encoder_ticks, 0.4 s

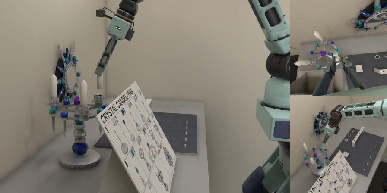R joints -26 27 -21 84 12 47 -7, 663 118 1102, 41 6 -91, 16 -99 1, 20. Torso joints 353. Base. Camera 338 1184 1268, 15 -96 -23, -99 -16 2
1757,2350,1814,3002,2188,2578,1968,20,353,0,0,2048

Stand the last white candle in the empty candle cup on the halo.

1742,2362,1826,2997,2185,2570,1972,17,353,0,0,2048
